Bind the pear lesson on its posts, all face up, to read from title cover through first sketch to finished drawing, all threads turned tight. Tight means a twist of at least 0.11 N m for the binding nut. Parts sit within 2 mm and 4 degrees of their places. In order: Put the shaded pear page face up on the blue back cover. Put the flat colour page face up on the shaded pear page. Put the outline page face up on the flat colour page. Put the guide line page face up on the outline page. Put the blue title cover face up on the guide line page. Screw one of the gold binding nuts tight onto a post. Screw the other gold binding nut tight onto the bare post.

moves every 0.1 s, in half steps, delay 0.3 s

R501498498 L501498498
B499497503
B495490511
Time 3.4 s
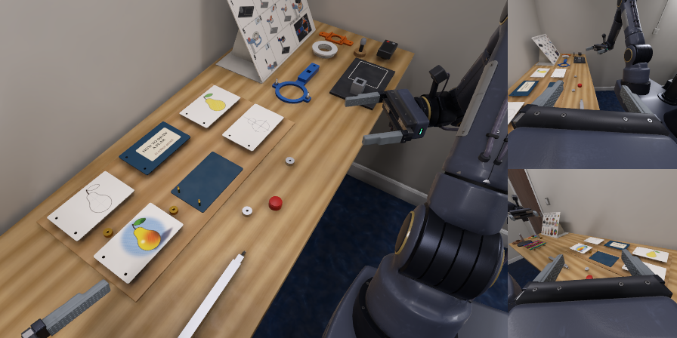C550 R554620387401510487487503599110e594547361 L469605282564515576576501436110e480549199

B491479522
B487468533
B483458543
B479450552
B478445557
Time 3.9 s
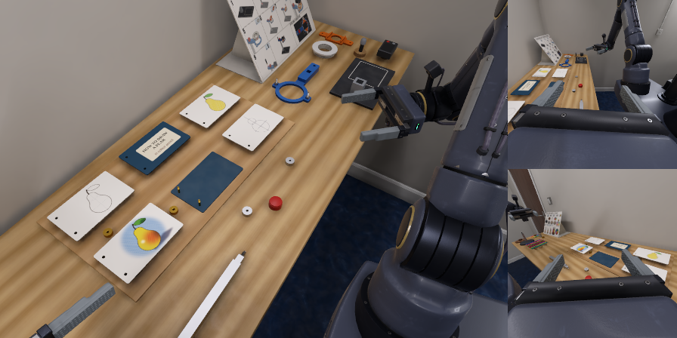C550 R552620392402510481482503598110e593546368 L473605282559515579580501440110e489549200

B477440562
B476436566
B475437565
B476438564
B477441561
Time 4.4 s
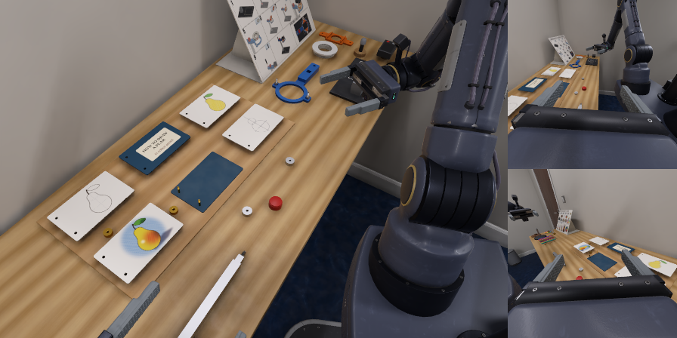C550 R544620411409510461461503592110e589547396 L489605287541515590591501458110e523549210

B478446557
B481454548
B484462539
B488471530
B493484518
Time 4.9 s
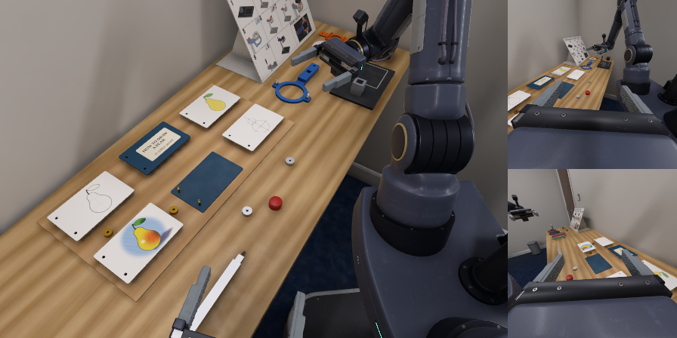C550 R531620427419510442442503582110e578546422 L504605295521515597598501479110e553549226

hold
hold
hold
hold
hold
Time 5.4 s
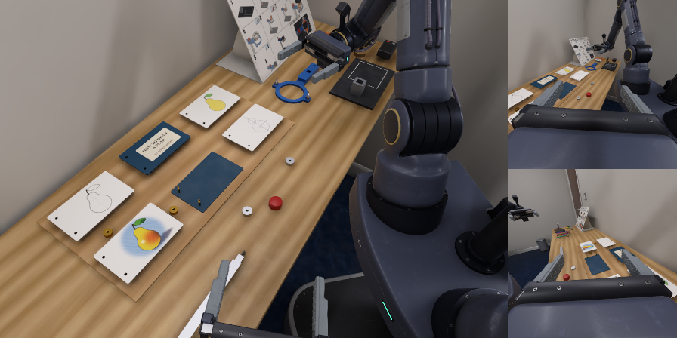C550 R527620431422510438438503578110e574546429 L508605296515515598599501485110e561549231

hold
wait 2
R500502498
R493508496499496496500
R481516490500494492500
R470526485502492489500
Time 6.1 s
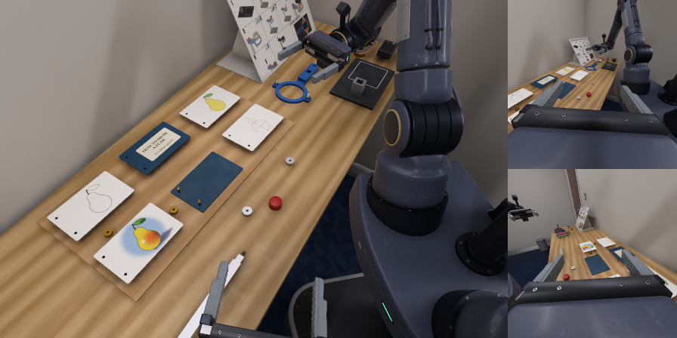C550 R527620431422510438438503578110e574547429 L508605297515515598599501484110e561549231

R458534479501488487500
R450542473502486483500
R440548467503484481500
R432552459507484478500e451516502
R424556451509484477500e442516498
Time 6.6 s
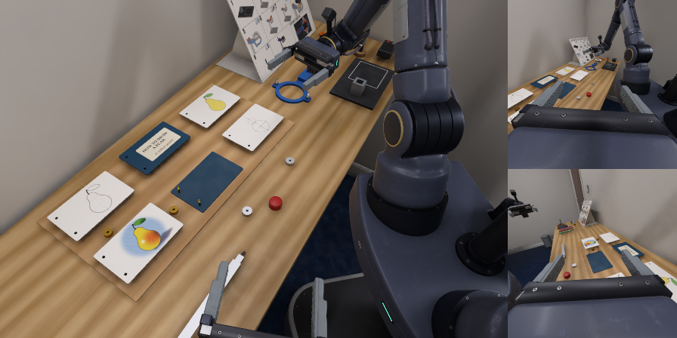C550 R519627427429517432432509573110e569549431 L508605297515515598599501484110e561549231

R416560442513482476500
R412558435515482478500
R410556425518484479500
R410552419520486481500
R405550408522486482500
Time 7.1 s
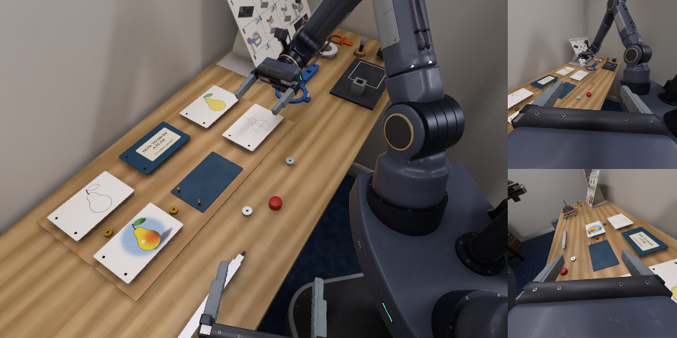C550 R498642415446535424424519563110e555554431 L508605297515515598599501484110e561549231

R406542404524488488500e425512457
R413534398523492492500
R418526394523494494500
R422520393522494499500
R428512392521496501500
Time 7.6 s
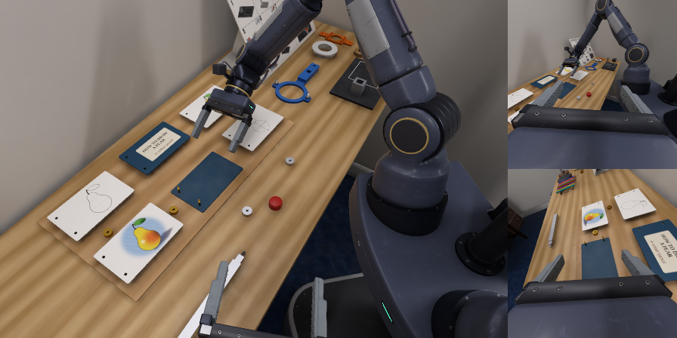C550 R473656392462556426420520556110e536558422 L508605297515515598599501484110e561549231

R437506394519498503500
R446498398518498506500
R457496408514498507500
R463492418510500508500
R472492429508500506500
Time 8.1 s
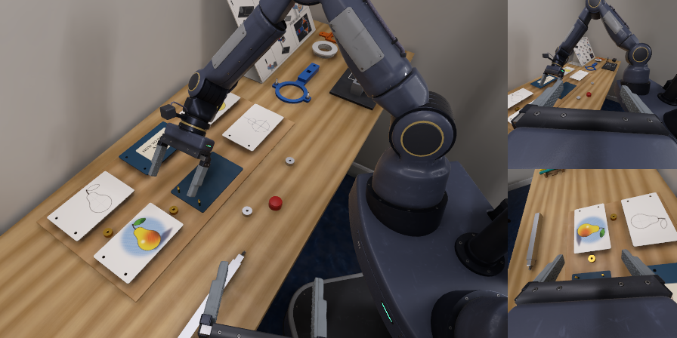C550 R454660364466569436417510555110e523559407 L508605297515515598599501484110e561549231

R480492445506500507500
R489494462505500505500
R495494479
R498496492
hold
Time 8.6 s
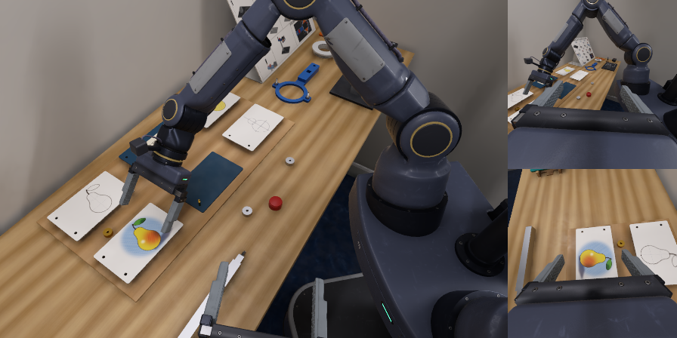C550 R445658345462572441416501555110e518559396 L508605297515515598599501484110e561549231

hold
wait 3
R504496499
hold
R504498501
hold
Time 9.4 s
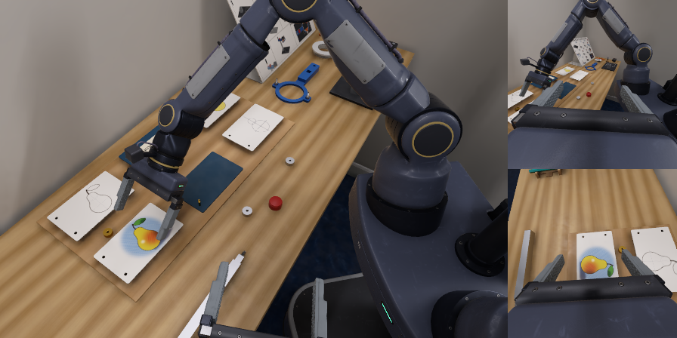C550 R445658344462572442417500555110e518559395 L508605297515515598599501484110e561549231

hold
R492522494
R485548487500500502500
R483556488
R485542491
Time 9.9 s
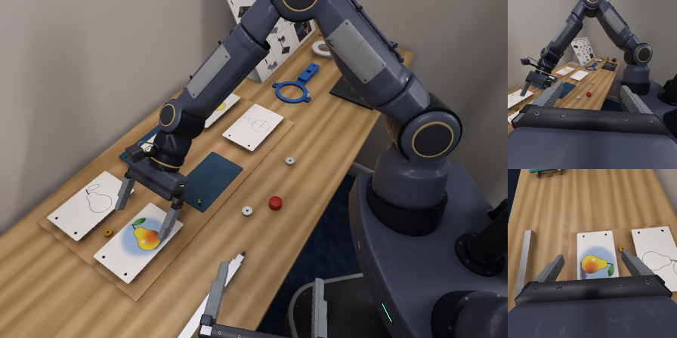C550 R444659343462572442417500555110e517560395 L508605297515515598599501484110e561549231

R494522493
hold
hold
hold
R500506502
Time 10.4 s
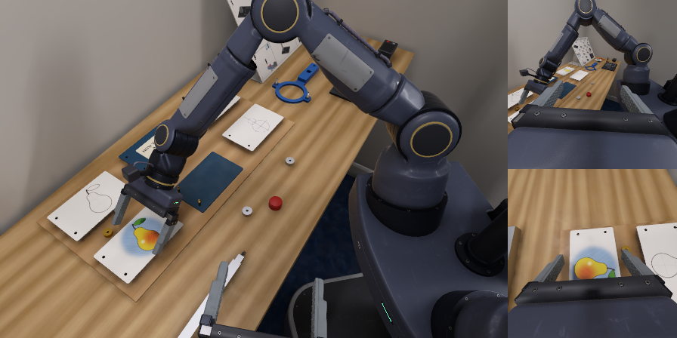C550 R441669341461572442417500555110e512568395 L508605297515515598599501484110e561549231

R500514502
R502518501
R502514500
R502510500
R502506500
hold
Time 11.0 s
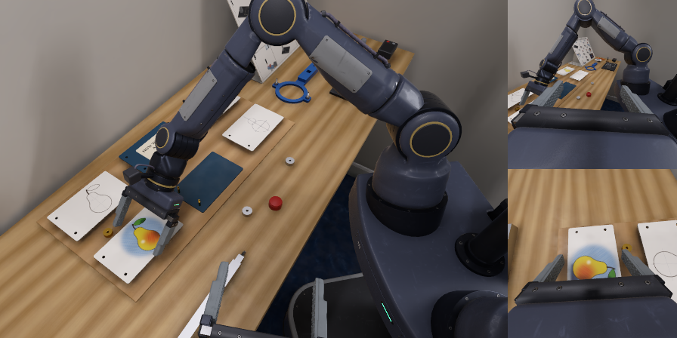C550 R441672341462572442417500555110e511570396 L508605297515515598599501484110e561549231

hold
R502500501500500500486
hold
hold
hold
hold
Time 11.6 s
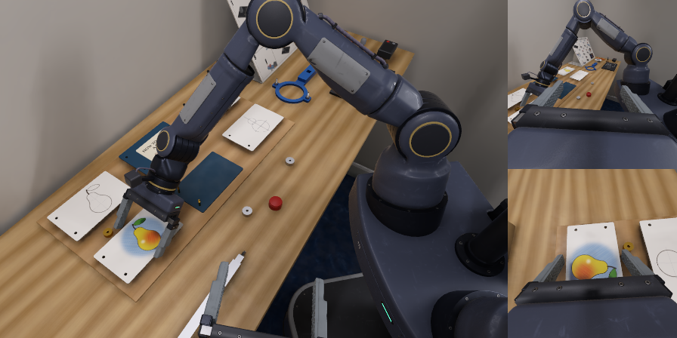C550 R441674341461572442417500555110e510571396 L508605297515515598599501484110e561549231

hold
R502494500
R502484500
R505472503500500500490
R514466517
R525466535
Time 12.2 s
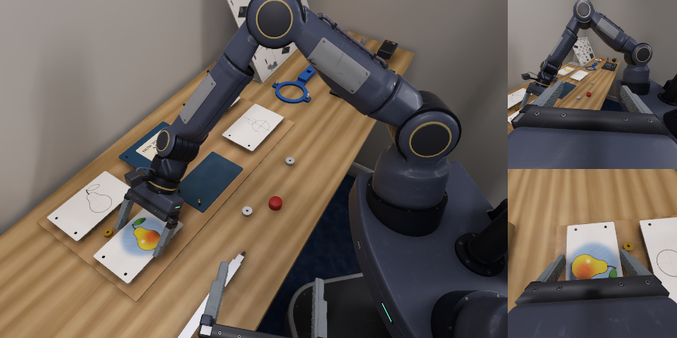C550 R441673341461572442417500555104e511570396 L508605297515515598599501484110e561549231

R543478557e533478552
R555490573e539484565
R560496584e542486564
R559498582e542488554
R559498580e542486547
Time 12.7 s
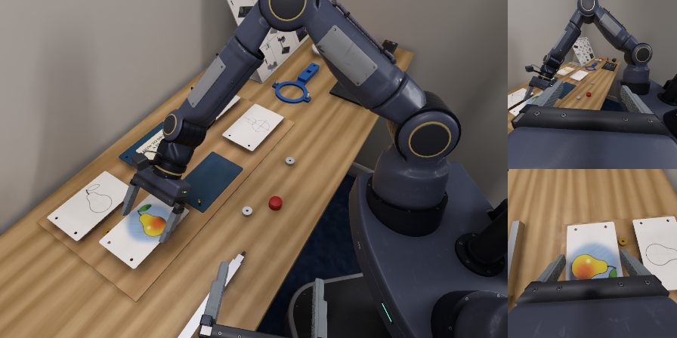C550 R448666350461572442417500555104e519564405 L508605296515515598599501484110e561549231

R558500578e541488541
R561500582e543488539
R561498582e544488535
R559498580e542488529
R556500579e537492526
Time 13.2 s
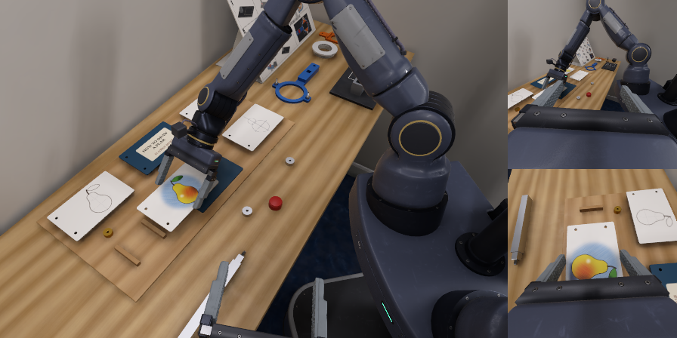C550 R463666372461572442417500555104e531560418 L508605297515515598599501484110e561549231

R549502566e530496521
R540504554e523498517
R527506536e511502512
R518504524e506502507
R511500510
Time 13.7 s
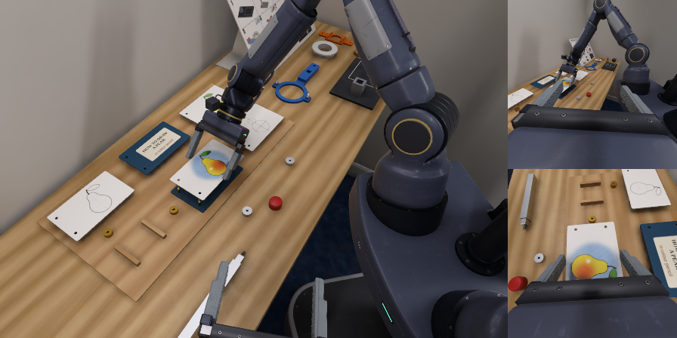C550 R477667392461572442417500555104e541557425 L508605297515515598599501484110e561549231

hold
R502498500
hold
hold
hold
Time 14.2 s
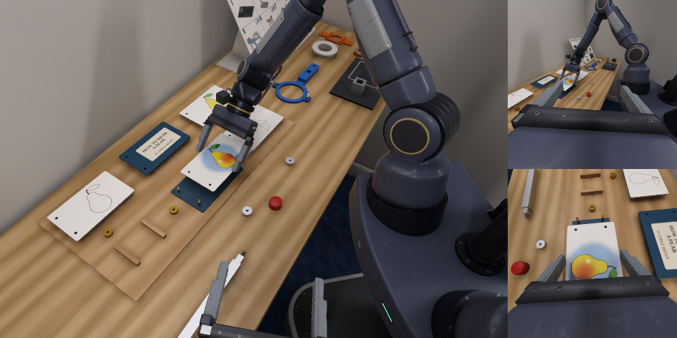C550 R480667396462572442417500555104e542557426 L508605297515515598599501484110e561549231

R488500478
R477500458
R475502457
R482502467
R489502480
R495504489
R499506496
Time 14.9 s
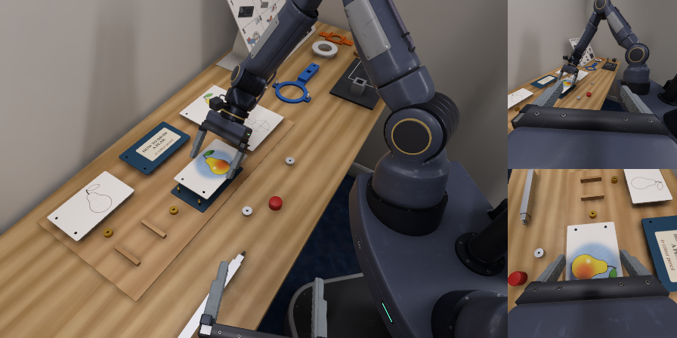C550 R476668389462572442417500555104e538559424 L508605297515515598599501484110e561549231

R501508498
R502512500
R502514500
R502516501
R504518499
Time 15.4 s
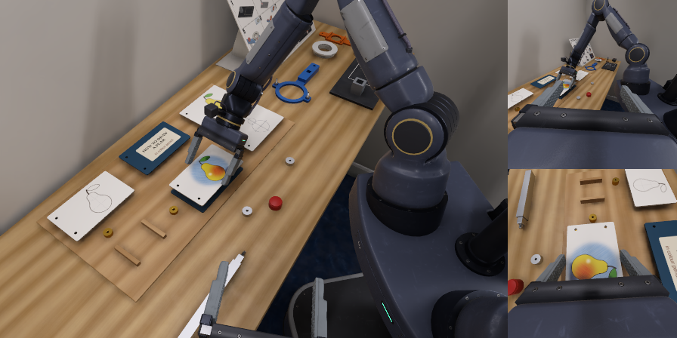C550 R474670387462572442417500555104e536561424 L508605297515515598599501484110e561549231

R502516500
R502510500
R502504500
hold
hold
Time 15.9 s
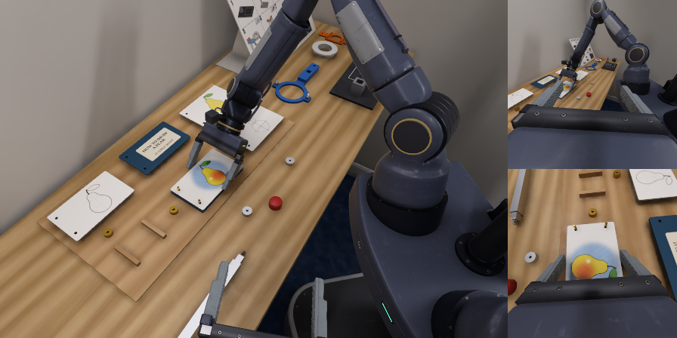C550 R474675387462572442417500555104e535564426 L508605297515515598599501484110e561549231

hold
R502498500500500500510
hold
hold
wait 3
R502490500
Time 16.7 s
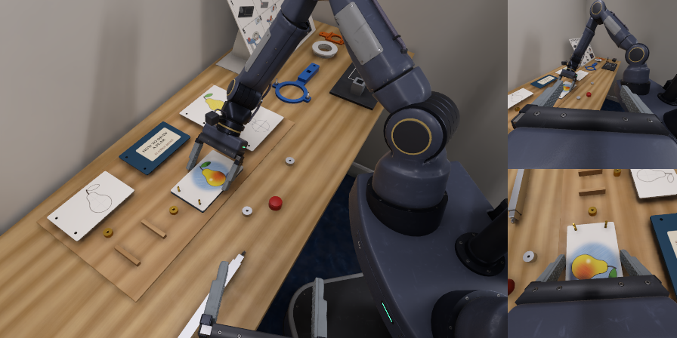C550 R474675387462572442417500555110e535564426 L508605297515515598599501484110e561549231

R502476500
R501462506
R502452516504500499500
R500458543505500497500
R497476573
R493494598501500498500
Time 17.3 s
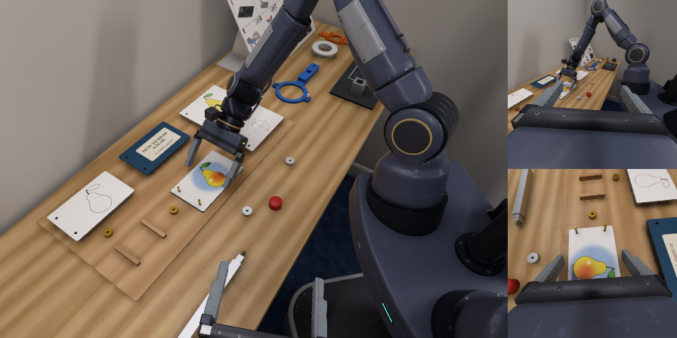C550 R474670388462572442417500555110e537558423 L508605297515515598599501484110e561549231

R494502609503500497500
R495502604
R495502606504500499500
R495502604
R493502605504500499500
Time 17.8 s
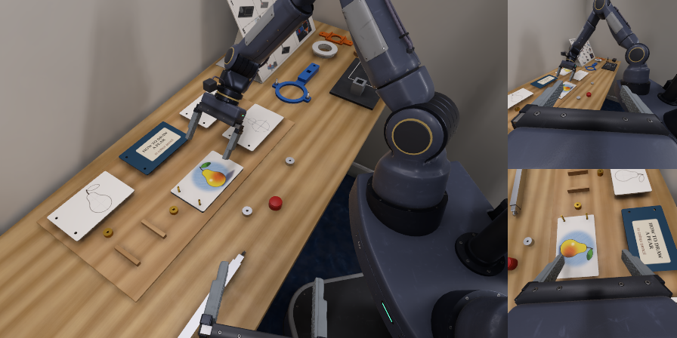C550 R473666410464575445417500555110e538560425 L508605297515515598599501484110e561549231

R493502605
R493502605504500499500
R496502594503500497500
R497500579
R498500558504502499500
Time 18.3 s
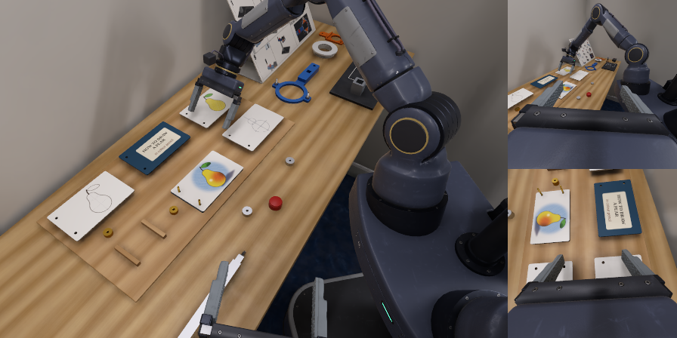C550 R471667438465577446416500555110e536571432 L508605297515515598599501484110e561549231

R499500539504502499500
R501498522504500499500
R502498508
hold
hold
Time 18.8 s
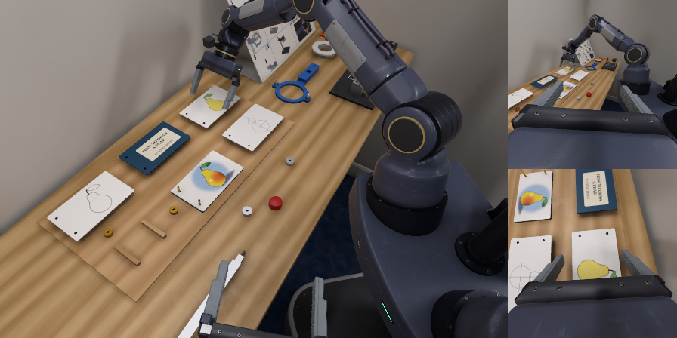C550 R470667455466579449417500555110e534580436 L508605297515515598599501484110e561549231

hold
hold
R500496498
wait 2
R501498498
hold
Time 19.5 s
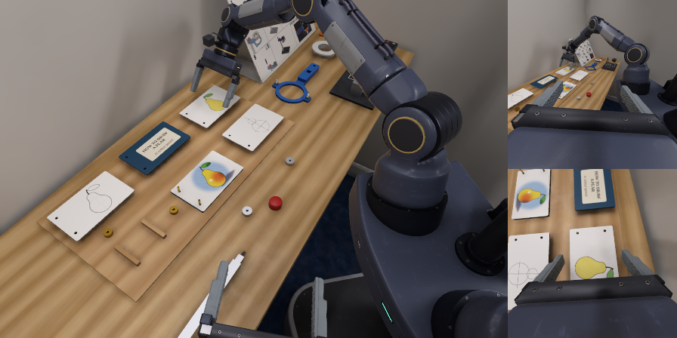C550 R470667456466579449416500555110e534580436 L508605297515515598599501484110e561549231

R501500498
R504510499
R504520499
R504524499
R502522500
R502516500
R502508500
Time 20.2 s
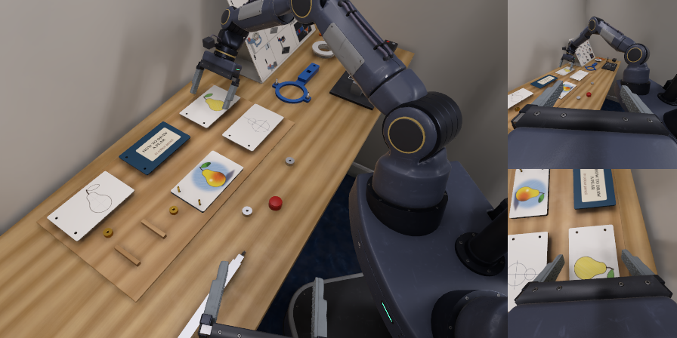C550 R470670456466579449416500555110e534582436 L508605297515515598599501484110e561549231

hold
R501500498
R501498498500500500486
hold
hold
